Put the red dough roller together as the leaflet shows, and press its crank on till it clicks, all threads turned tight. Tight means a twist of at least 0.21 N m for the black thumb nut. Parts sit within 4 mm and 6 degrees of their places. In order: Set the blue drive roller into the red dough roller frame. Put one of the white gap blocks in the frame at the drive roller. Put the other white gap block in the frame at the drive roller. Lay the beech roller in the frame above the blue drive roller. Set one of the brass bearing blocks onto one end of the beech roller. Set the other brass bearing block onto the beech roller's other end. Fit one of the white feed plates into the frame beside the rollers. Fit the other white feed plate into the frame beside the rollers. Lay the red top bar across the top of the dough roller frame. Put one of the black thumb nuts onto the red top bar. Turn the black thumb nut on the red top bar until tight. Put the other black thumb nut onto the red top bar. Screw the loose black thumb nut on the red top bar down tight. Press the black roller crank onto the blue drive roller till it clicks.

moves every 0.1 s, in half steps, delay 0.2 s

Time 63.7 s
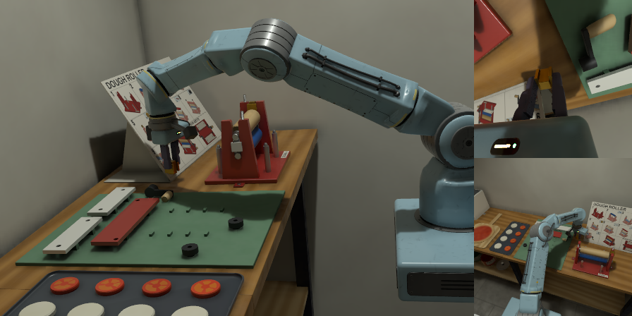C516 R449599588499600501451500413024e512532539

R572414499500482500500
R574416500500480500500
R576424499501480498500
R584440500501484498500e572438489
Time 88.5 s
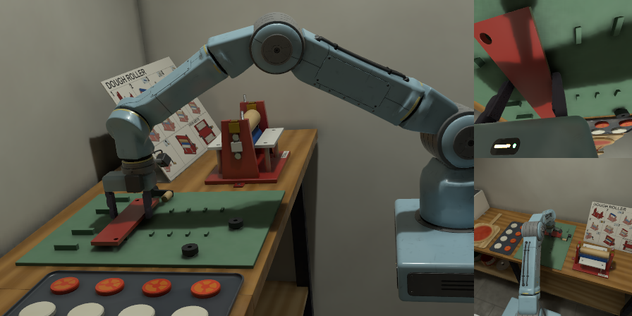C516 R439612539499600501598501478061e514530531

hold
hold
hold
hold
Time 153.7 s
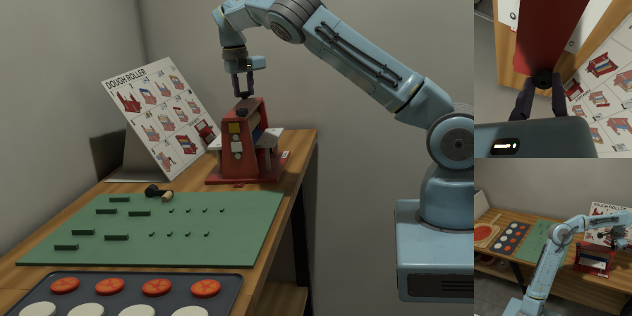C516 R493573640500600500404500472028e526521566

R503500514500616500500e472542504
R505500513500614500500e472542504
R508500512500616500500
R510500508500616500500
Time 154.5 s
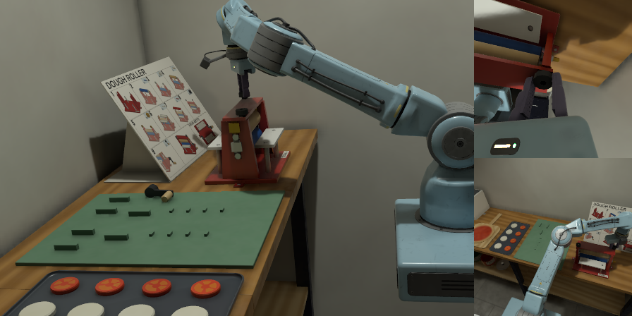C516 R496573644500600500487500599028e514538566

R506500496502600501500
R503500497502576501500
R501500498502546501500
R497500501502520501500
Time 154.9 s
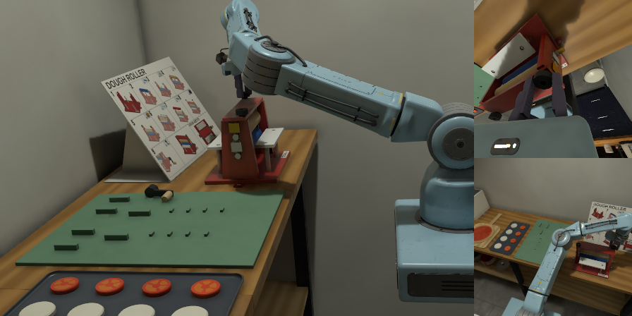C516 R498573643500600500563500578028e510547567

hold
hold
R495500507502478501510
R494500510502450501507e507488505
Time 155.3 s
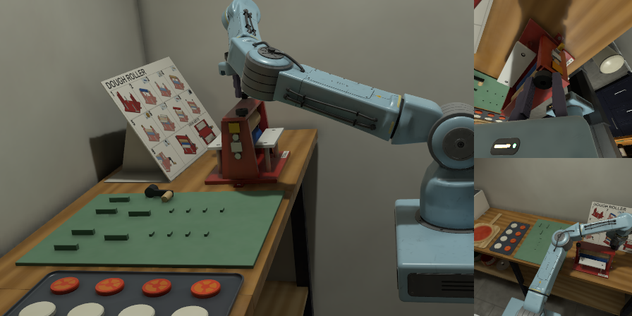C516 R499573643500600500577500564028e509549567

R491500511500422500500
R488500508500400500500
R485498505502390501500
R483498499502386501500e519460497
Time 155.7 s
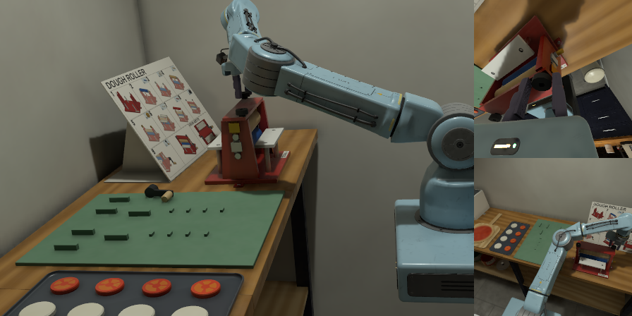C516 R498574645500600500550500587035e511546568

R482498497500386500500e520464499
R484500496500388500500
R486498492502388501500
R488498486500388500500
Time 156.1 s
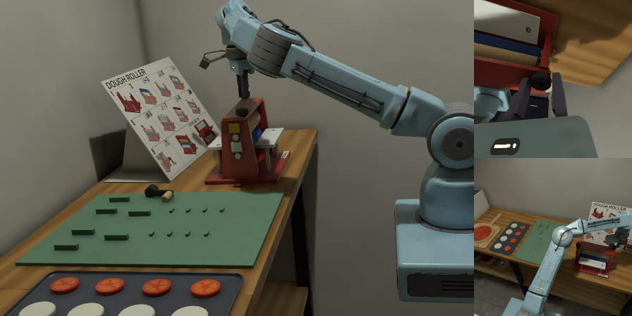C516 R494573645500600500467500594035e515537568

R492500484501388498500e522464494
R495500485502390501500e521466491
R496500483500388500500e526464494
R502498484501388498500e529462497
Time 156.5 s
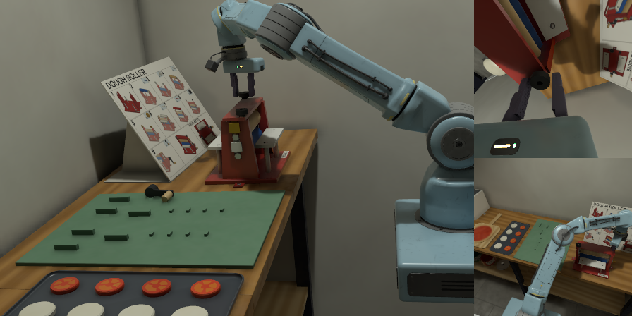C516 R492573643500600500407500536035e521528567

R506500485501386498500e532462496
R509500484500386500500e535462499
R512500488500388500500e536464502
R513498490500390500500e537466505
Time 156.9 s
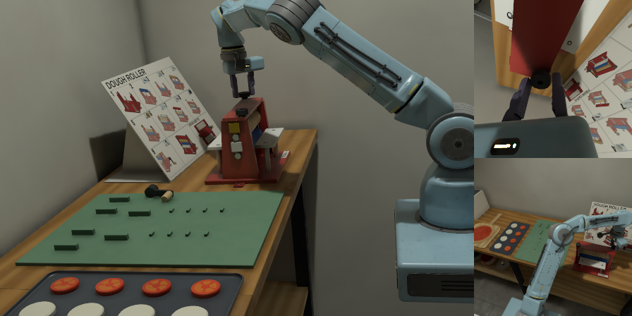C516 R492573639500600501418501442035e529517566

R516500493500388500500e537470509
R517500496500386500500e538474513
R515500500500392500500e535478515
R516498504500394500500e532480517
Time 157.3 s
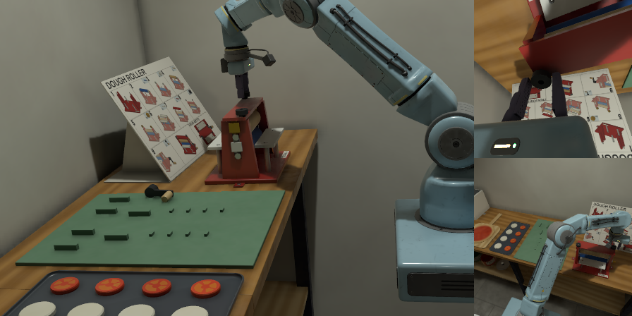C516 R495573637500600501491501400035e538511568

R514500508500394500500e531486519
R511500509500394500500e529490523
R506500511500410500500e522494520
R504498510499434502485e515498517
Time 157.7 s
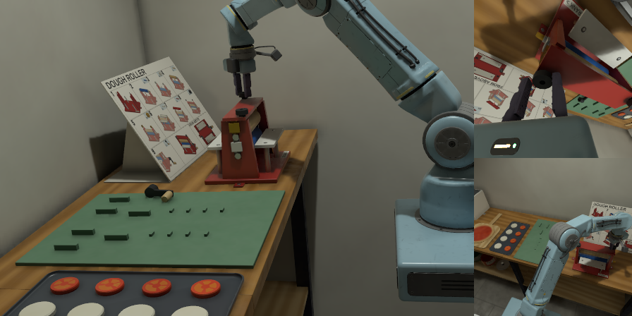C516 R498573637500600501559501419035e543508571

R500500506499480502500
R495500502500530500500
R491500496500570500500
R487500495502596501500
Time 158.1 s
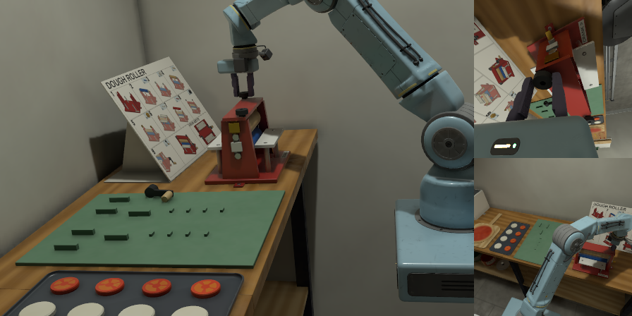C516 R499573639500600500589500455029e546507574

R484500496502608501500
R484500498500616500500
R482500501500616500500e459522479
R481500503500618500500e456528480
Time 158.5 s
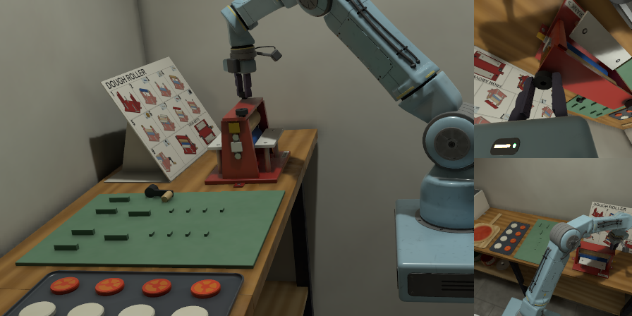C516 R498573637500600501544501410028e542508571

R482500506500616500500e459530485
R484500508500614500500e461532490
R486500512500616500500e461536495
R488500514500618500500e462538497
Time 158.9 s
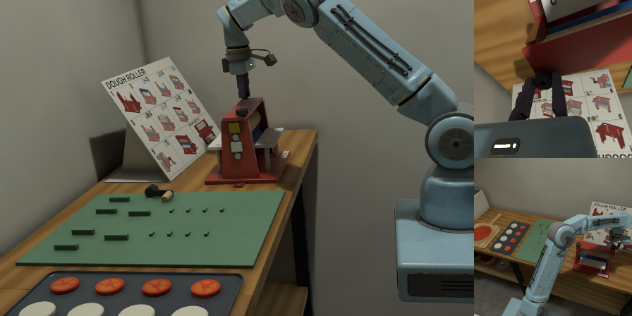C516 R495573637500600500460500409028e534513567

R491500516500616500500e463538500
R493500517500614500500e465540501
R497500518502614501500e467542501
R499500517502616501500e469542502
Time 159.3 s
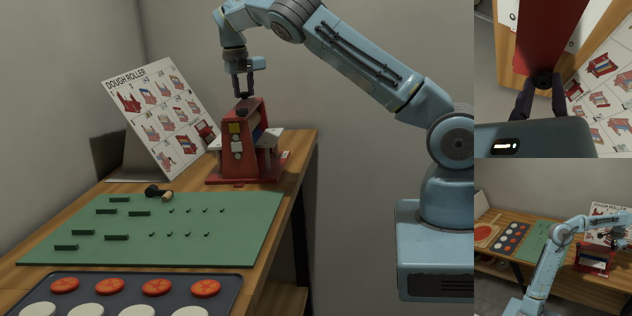C516 R493573640500600500402500482028e524523566

R502500516500616500500e471542503
R505500515501616498500e472542504
R508500512503616499500e473542502
R509500510503616499500e474544500
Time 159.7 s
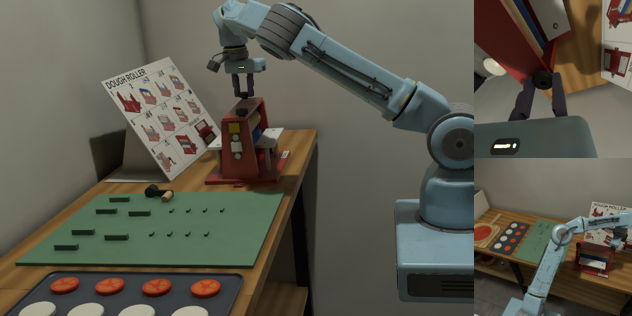C516 R493573642500600500416500554028e519529566

R510500506502616501500e474544500
R511500505502618501500e476546501
R511500500500616500500e477550499
R510500498500614500500e478548502
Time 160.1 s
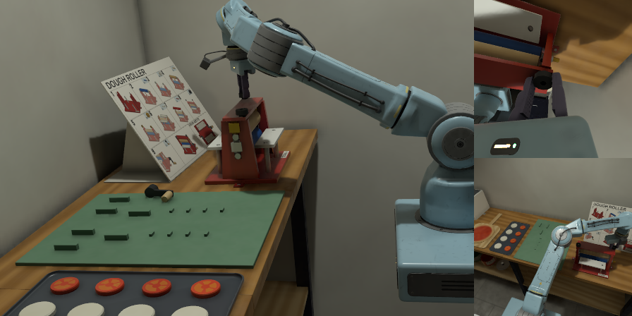C516 R496573644500600500487500599028e514538566

R508500497502600501500e480542501
R503500497502576501500
R501500498502546501500
hold
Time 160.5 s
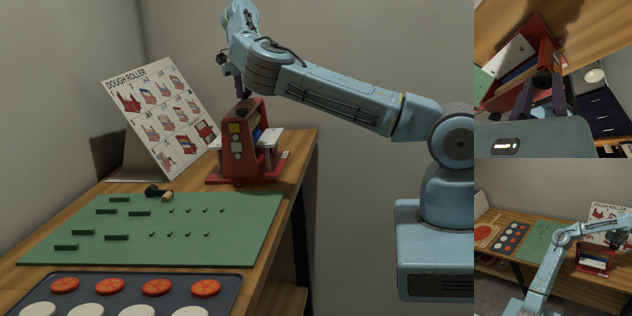C516 R498574643500600500563500578028e510547567

R497500501502506501500
hold
R497500503501502498510
R496500505501486498507
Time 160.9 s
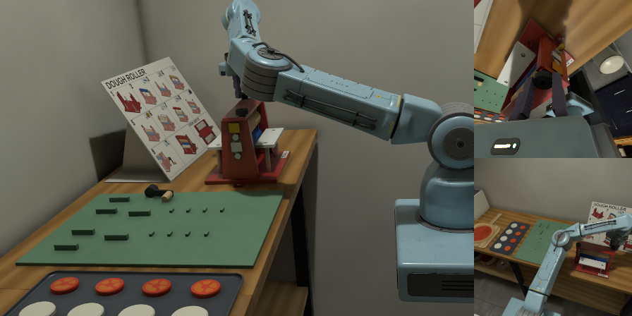C516 R499574643499600500577501564028e509550567

R495500507502460501500
R493498506501430503500
R488498508500404500500e518462503
R486498507500392500500e521462502
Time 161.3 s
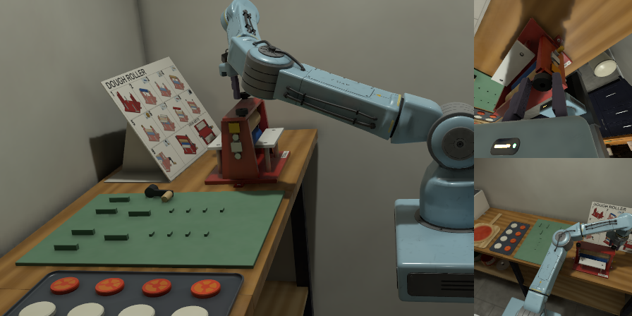C516 R498574644500600500561500579035e511546567

R483498504502388501500e521460502
R483498499502386501500e522458500
R483500495500386500500e522460498
R486498492500388500500e522462498
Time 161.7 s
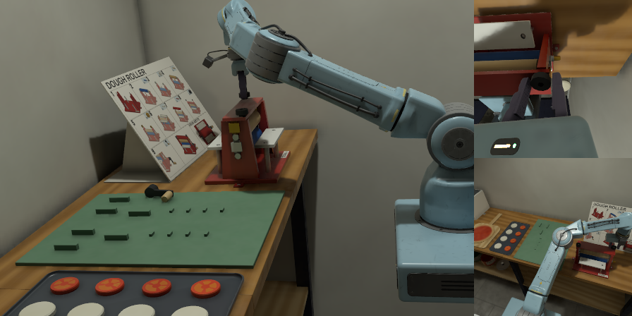C516 R495573645500600501484499599035e515537567

R488498488501388498500
R491500485501388498500
R493500484500388500500
R498500484500388500500e526462494
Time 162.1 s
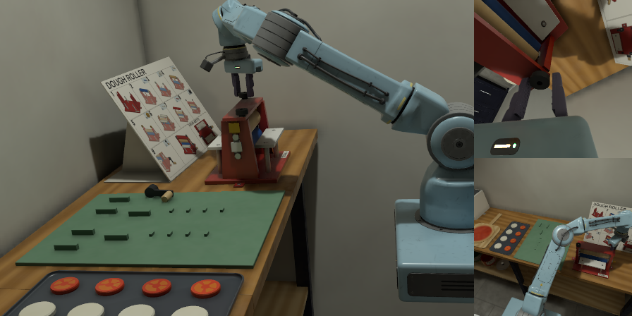C516 R492573644500600500420500560035e519531567

R501500483500388500500e525466493
R504500484500388500500e530464495
R508498486500388500500e533464499
R510498487500388500500
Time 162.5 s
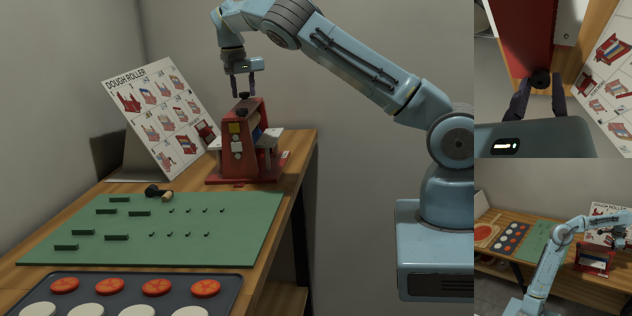C516 R491574640500600500402500478035e525522566

R512500488502386501500
R518500494502386501500
R517500496501388498500
R515500500501390498500e531480513
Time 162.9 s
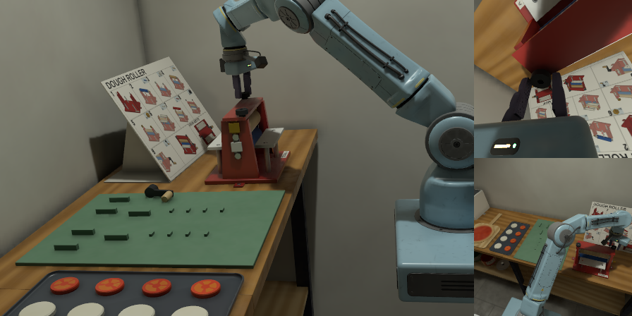C516 R494573637500600501454500411035e533514567

R516498502500392500500e530482512
R515500506500392500500e531484519
R513500510500392500500e529488523
R509500510500406500500e524494521
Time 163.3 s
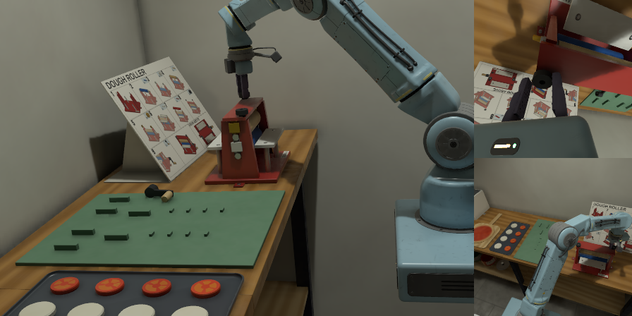C516 R498573637500600501545501411035e543508571

R504500510499426502500e517498518
R501500509499452502485
R498500506500480500500
R497500503
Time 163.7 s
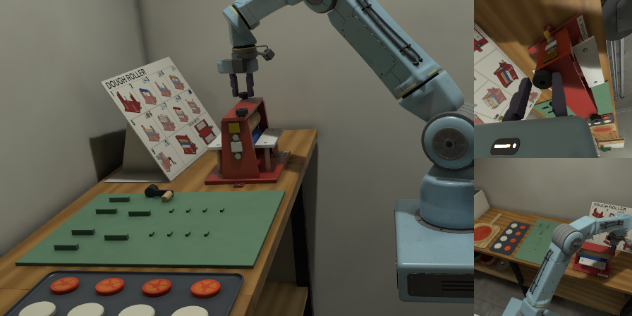C516 R499573639500600501590501457035e546507575

hold
hold
hold
R497500501500502500490
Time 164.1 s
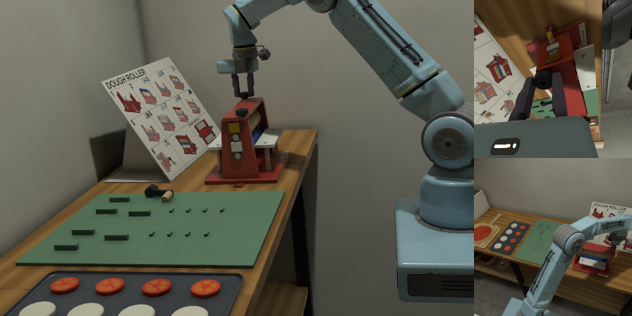C516 R499573639500600501592500461028e546507575

hold
hold
hold
hold
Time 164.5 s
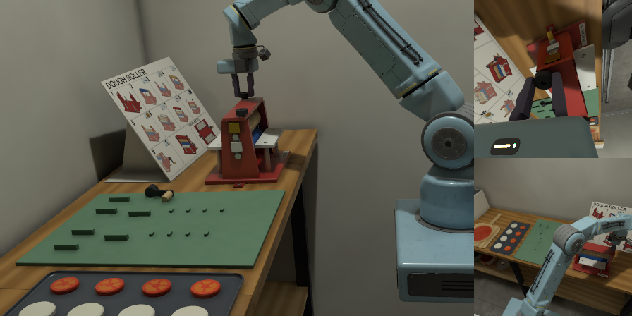C516 R499573639500600501592500461028e546507575

R494500500500526500500
R493500497500554500500
R490500494500582500500
R487500495500602500500
R484500496500612500500
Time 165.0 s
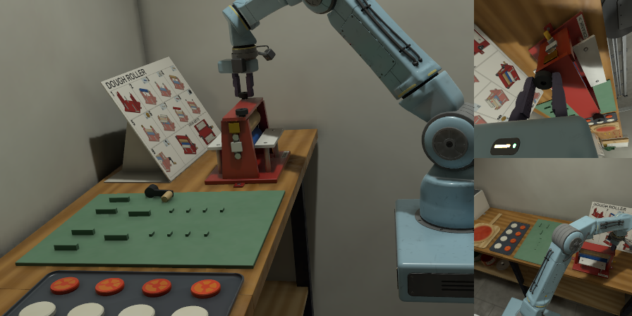C516 R499573638500600501573500431028e544508573

R484500498500612500500e462518478
R482500501500616500500
R481500505500618500500
R482500508500620500500
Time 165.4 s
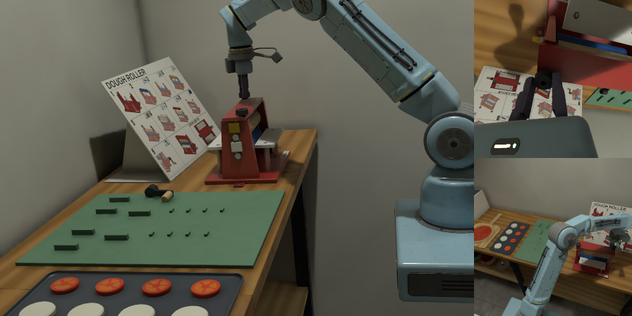C516 R496573637500600501509501400028e539510569

R483500510500618500500
R486500514500618500500e457540493
R489500515500618500500e457544495
R491500518500618500500
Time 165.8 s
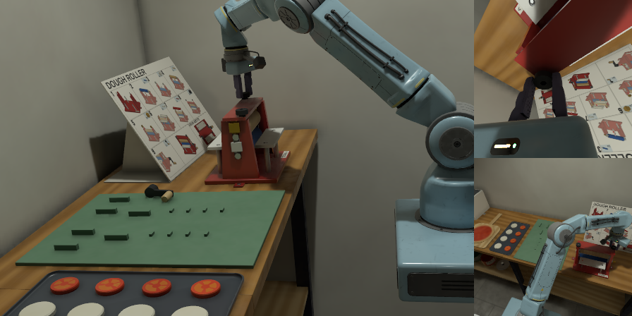C516 R494573638500600500428500431028e532515566

R495500517500618500500
R499500519502618501500
R501500518502618501500e467544501
R504500517501616498500e467548501
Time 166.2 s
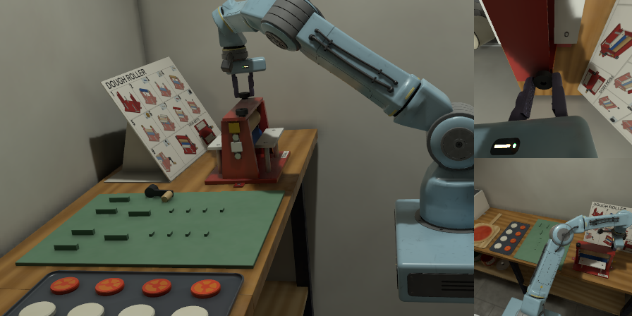C516 R493573641500600500401500513028e524523566

R507500514501618498500e471546503
R508500512503618499500e473544502
R511500509503616499500e473544502
R508500506502594501500e478538502
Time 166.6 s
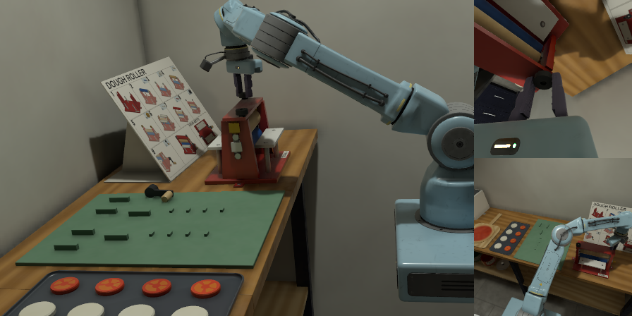C516 R494574644500600500447500585028e518532566

R505500504502568501500
R503500503502554501500
R504500502500548500500
R504500502500548500500
